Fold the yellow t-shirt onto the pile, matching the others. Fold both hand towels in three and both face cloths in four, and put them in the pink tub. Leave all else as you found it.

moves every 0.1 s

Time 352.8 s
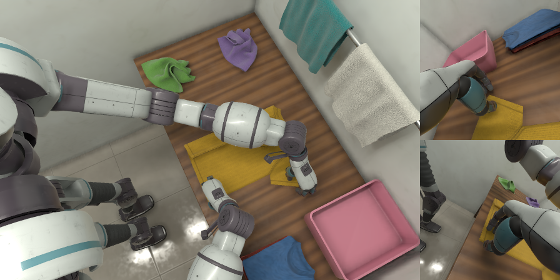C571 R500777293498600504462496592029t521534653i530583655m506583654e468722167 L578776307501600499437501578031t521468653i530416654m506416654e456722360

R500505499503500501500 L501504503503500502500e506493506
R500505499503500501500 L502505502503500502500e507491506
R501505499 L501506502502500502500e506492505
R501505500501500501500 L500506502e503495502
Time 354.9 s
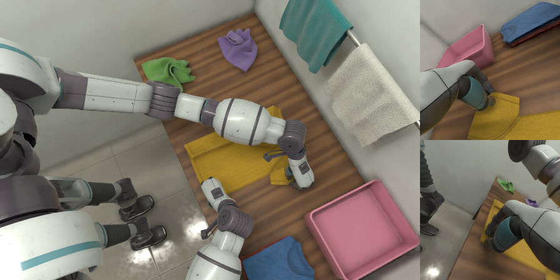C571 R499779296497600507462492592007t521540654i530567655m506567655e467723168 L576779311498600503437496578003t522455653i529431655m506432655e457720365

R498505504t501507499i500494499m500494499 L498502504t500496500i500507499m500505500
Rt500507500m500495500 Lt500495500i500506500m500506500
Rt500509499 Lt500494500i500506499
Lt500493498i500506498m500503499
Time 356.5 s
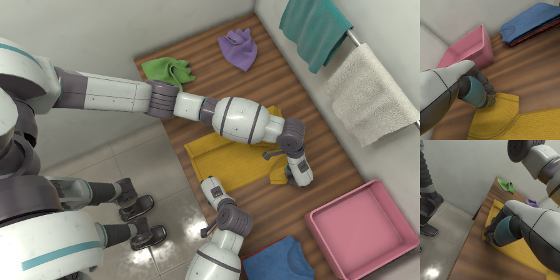C571 R499779297497600507462493592000t520552653i531561654m505557653e467724169 L576778312498600503438497578000t522453654i531436655m505442653e457721366

R498493504494500498500 L496477511496503497500
R498490505493500497500 L495475512496504497500
R497491505493500497500 L493478513495504497500
R496493506492500497500 L493480515494504497500
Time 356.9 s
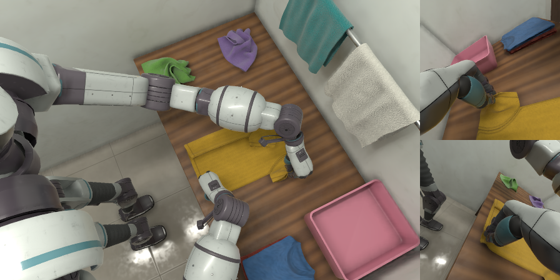C571 R498776298501600498462502593000t520552653i531561654m505557653e470725173 L574768317503600497441504581000t522453654i531436656m505442653e453721372

R497493507492500497500 L491482518494503497500
R496494509492500497500 L491482521495503498500
R495494510492500496500 L489484524495502498500
R494495511491500496500t501499500i499502500m501507502 L489484525494502497500
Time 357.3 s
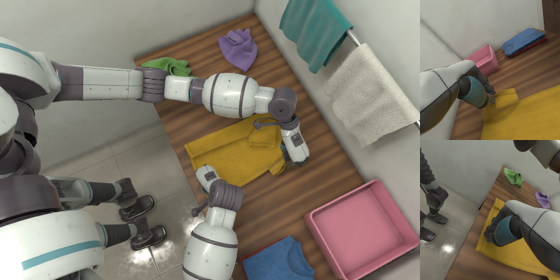C571 R496773301507599485463516591000t520552653i531561655m505557653e475727179 L570760326508599489445514583000t522453654i531436656m505442653e447722380

R495496511492500497500i499504500m500507502 L487488527495502497500
R495496512492500497500 L488489527495502498500
R494497512493500498500t500501499 L487493527495502498500
R494498512493500498500i500499500 L488495527495502498500
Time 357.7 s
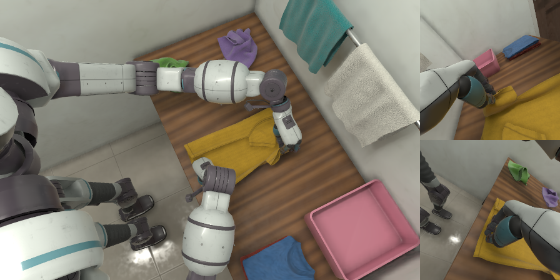C571 R494771305510596476464526589000t520551653i530566655m505564655e479731189 L565755336512598482448521583000t522453654i531436656m505442653e440723387

R496500509495500498500t501502499m500500499 L491497519
Rt501503499i500497499m501499499 L496498509499501500500
hold
R500500499t501504499
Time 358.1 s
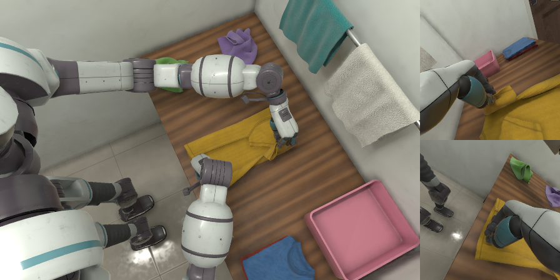C571 R493771308512595471464531588000t520551653i531565655m506564654e480732194 L563754341513597480450524583000t522453654i531436656m505442653e437724390

hold
hold
hold
R501500496502500501500t501502500
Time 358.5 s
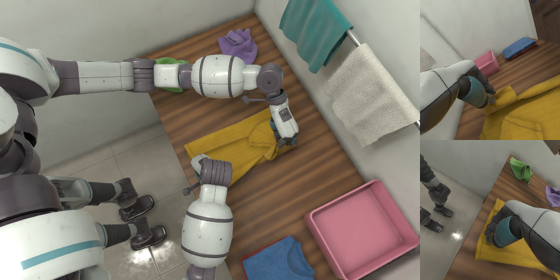C571 R493771308512595471464531588000t520552653i531565655m506564654e480732194 L563754341512597480450524583000t522453654i531436656m505442653e437724390

R503500492504501502500t501495500i500505500m500507500
R504501489506501502500t501484501i501514502m500516501e490496481
R504501489507502502500t501479500i500514500m500520500
R504501489507502502500t500482500i499517500m500515500
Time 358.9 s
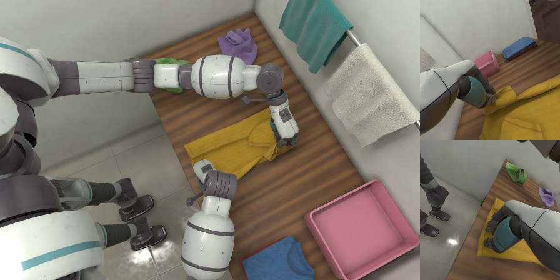C571 R495771304508598480466522591023t521535653i531578655m506581654e477730186 L563754341512597480450524583000t522453654i531436656m505442653e437724390

R504500490507502503500t500491500i499510499m500508500
R504501489507502503500
R505502489507502503500
R504503489507502503500
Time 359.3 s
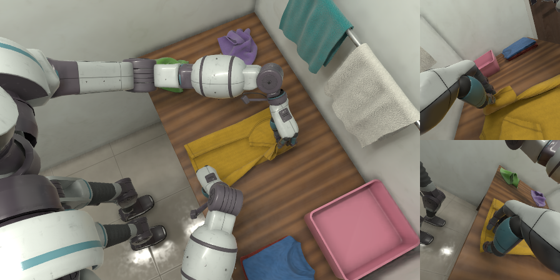C571 R497772300503599490467511594036t521530653i530586655m506586655e473727177 L563754341512597480450524583000t522453654i531436656m505442653e437724390

R504504490507502502500
R504506490507502502500
R503509491506501502500
R503510492506501502500
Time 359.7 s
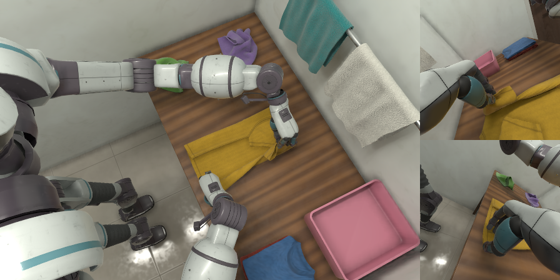C571 R498774296500600498469502595036t521530654i530586655m506586655e468724170 L563754341512597480450524583000t522453654i531436656m505442653e437724390

R503509493505502502500
R502506496503501501500
hold
hold
hold
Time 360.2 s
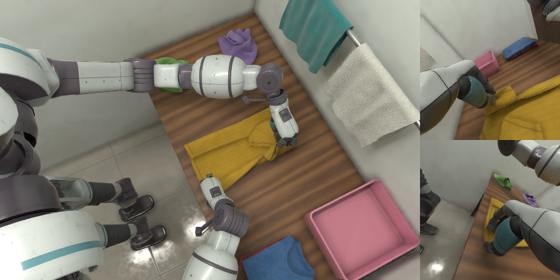C571 R498776295499600503470497595036t521530654i530586655m506586655e466723167 L563754341512597480450524583000t522453654i531436656m505442653e437724390

R503500501500497500500
R505500502500495500500
R507501504500493500500
R505502504499492500500
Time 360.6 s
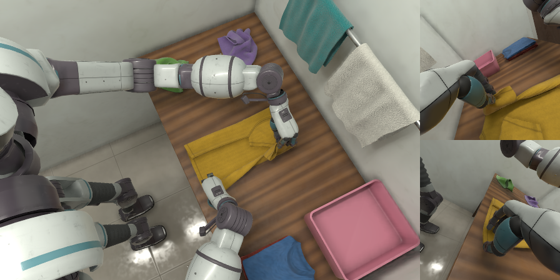C571 R500777296499600503464497593036t521530654i530586655m506586655e469723169 L563754341512597480450524583000t522453654i531436656m505442653e437723390

R505503503499491499500
R503503502500491500500
R502506501500493500500
R501508501499495500500
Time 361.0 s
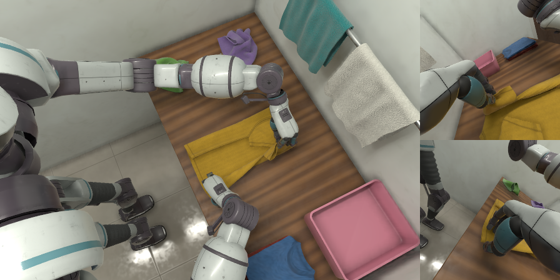C571 R502778297499600502453497588036t521530654i530586655m506586655e473723172 L563754341512597480450524583000t522453654i531436656m505442653e437723390

R500506500
hold
hold
R500502500
Ri499500500
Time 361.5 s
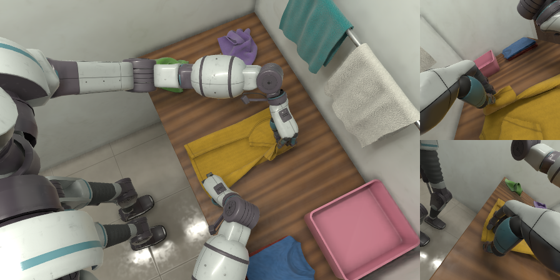C571 R502779297499600501451498587036t521530653i530586655m506586655e474724173 L563754341512597480450524583000t522453654i531436656m505442653e437724390

Rt500506500i500496500m500496500
R499502501t500507500i500495500m500495500
R499502502i500494500m500495500
R498502503t500506500i500494500m500495500
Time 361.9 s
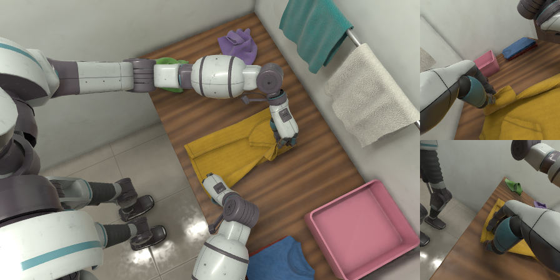C571 R502779297499600501451499587027t521534654i530581655m506581655e474724174 L563754341512597480450524583000t522453654i531436656m505442653e437724390

R498502502t500506500i500494500m500495500
R498502502t500506500i500494500m500495500
R498502502t500507499i500494500m500495500
R498502503t500508499i500494500m500495500
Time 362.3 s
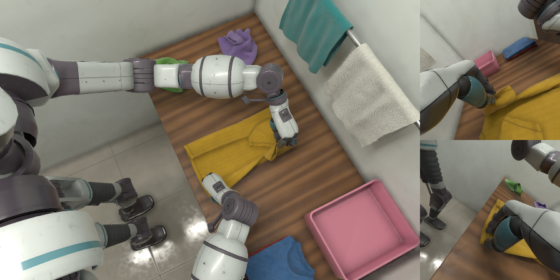C571 R501779298499600501451499587014t521540654i530574655m506574655e474724174 L563754341512597480450524583000t522453654i531436656m505442653e437724390

R499502503t500507499i500494500m500495500
R499502502t500505500i500494500m500495500
R499502502t500505500i500493500m500495500
R499502502t500504500i500493499m500495500
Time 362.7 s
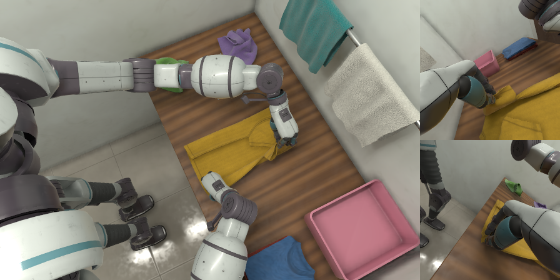C571 R500779299499600501451498587001t521546654i530566656m506568654e474725175 L563754341512597480450524583000t522453654i531436656m505442653e437724390

R499502502t500506500i500493499m500495500
R498502502t500506500m500495500
Rt500508499m500495500
Rm500499500
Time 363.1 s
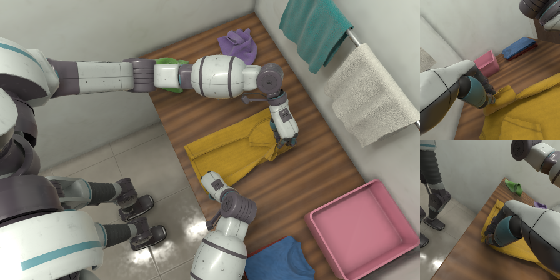C571 R500779300499600501451499587000t521546655i530564655m506563655e474725176 L563754341512597480450524583000t522453654i531436656m505442653e437724390

Rt502518494i499489496m500496498
Rt503529489i498481492m500492496
Rt505537484i498475489m501489494
R500502501m501490494
hold
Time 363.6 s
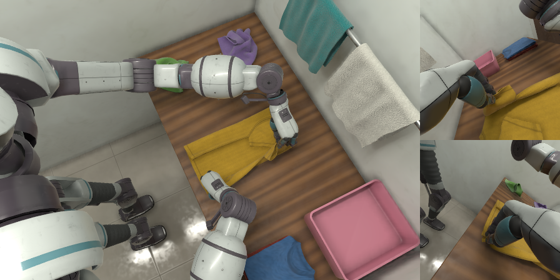C571 R500779300499600501451499587000t520548654i529562655m506563655e474725176 L563754341512597480450524583000t522453654i531436656m505442653e437724390

hold
hold
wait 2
R497496501498502499500 L498501505498500499500
R495491503495503497500 L495501510497500498500
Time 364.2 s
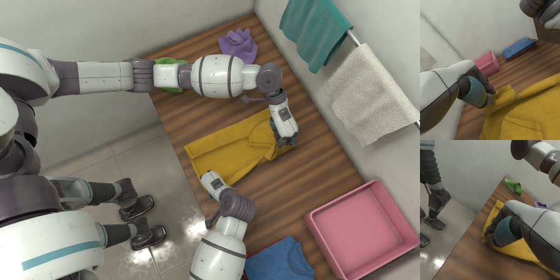C571 R499779300500600500452500588000t520549654i530561654m506563654e474725176 L563754341513597479450525583000t522453654i531436656m505442653e437724390

R494489505494502496500 L493502513497500498500
R494490505493502496500i498479490 L494502513497500498500
R494492506493502497500 L494504513496501498500
R494494506492502497500 L494506513495501498500
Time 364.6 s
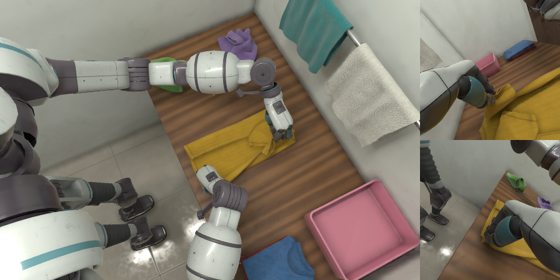C571 R497774302505599489455512589000t520549654i531561654m506563654e476726180 L560755348516595473451531582000t522453654i531436656m505442653e432725392

R494494508492502496500 L494507513495501498500
R494495509491503496500 L494508514495501497500
R494495510491503496500 L493508515495501497500
R493496510491502496500 L493510515495501497500
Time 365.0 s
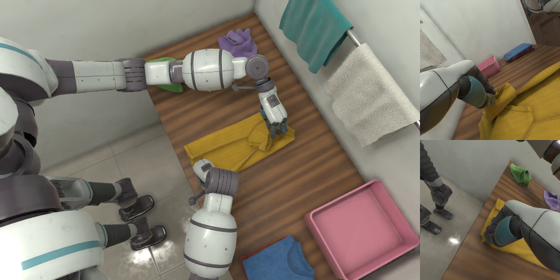C571 R495772305510597476460526588000t520550654i531561654m506563654e480729188 L557759353520592466454539580000t522453654i531435656m505442653e428728393

R493497510491502495500 L494510514495502497500
R493499511491502496500 L494510513495502498500
R494500511491501496500 L494510512495501498500
R495501511490501496500 L494511512496501498500
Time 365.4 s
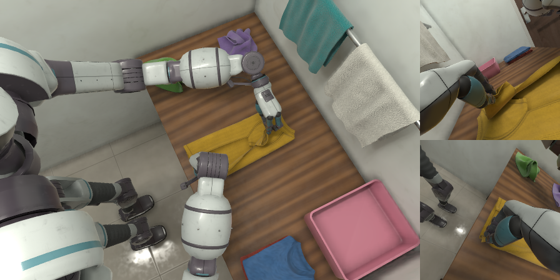C571 R492772309516592464464540584000t520550654i531561654m506563654e482732198 L555763358522589459457546578000t522453654i531435656m505442653e425729392

R494501511491501496500 L495512511496501498500
R494502510491500496500 L495512511496501498500
R495504509491500496500 L495512510496501498500
R496504509491500497500 L496511510497501498500
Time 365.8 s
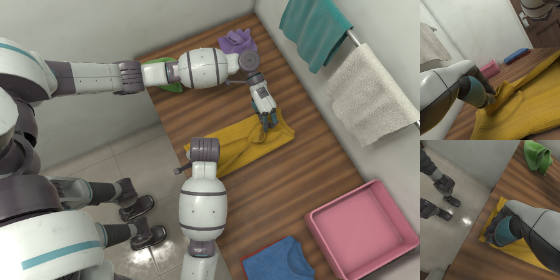C571 R490773313520585452467552579000t520550654i531561654m506563654e485735210 L553767363525585454460552575000t522453654i531435656m505442653e424730391

R496504509492501497500 L496511509497501499500
R495505509493501497500 L496512508497501499500
R496506509493500496500 L496512507497500498500
R496505508493500497500 L497511507497500498500
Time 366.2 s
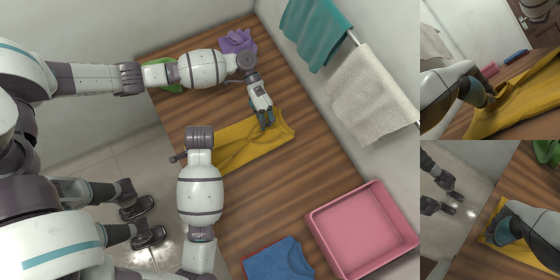C571 R489774315523579444470561573000t520550654i531561654m506563654e486736220 L551771366526583450462556574000t522453654i531435656m505441653e424731390

R497503505496500498500 L498508504
hold
hold
hold
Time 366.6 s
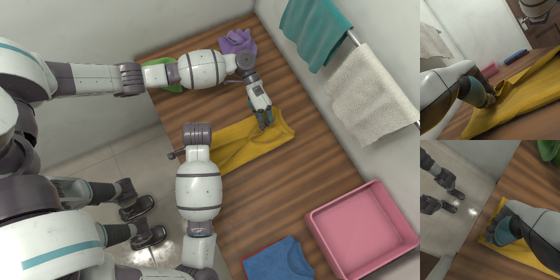C571 R489775317524577441471564571000t520550654i531561654m506563654e486737223 L551773366527582449462558573000t522453654i531435656m505441653e424731390

hold
hold
hold
hold
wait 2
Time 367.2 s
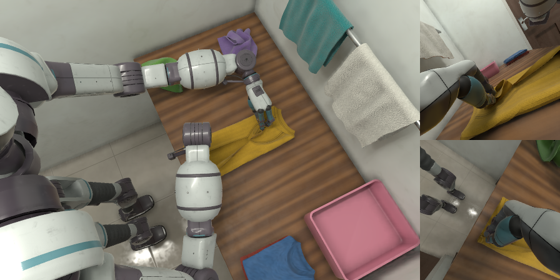C571 R489775317524577441471564571000t520550654i531561654m506563654e486737223 L551773367526582449462557573000t522453654i531436656m505441653e424731390

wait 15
Rt505529488i498484493m501493496 Lt503470487i497521491m501505496
R500499501t503511495i499498498m500503499e506496501 L501499499t501487494i498506496m501494499
R500498501t501491499i498513500m500513500e511493500 L501499498t499505499i498491500m501487501
R500498500t501484501i497521502m500514500e511492500 L501499497t499512500i496485500m500482502
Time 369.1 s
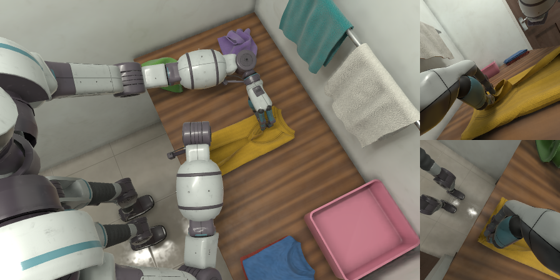C571 R488774317525577441471564571000t520550652i531566654m506571654e489735223 L551773366527582449462557573000t521453652i531431655m506432653e424731390

Rt502480501m500514500e506496500 L501500497t501515501i498485499m500482502
R500499500t501490500i499509500m500506500 L501499498t500509500i499490499m500490500
R499499500t500497500m500501500e505497501 L501499498t500502500i500497500m500497500
R499498501e508493500 Li500501500m500501500
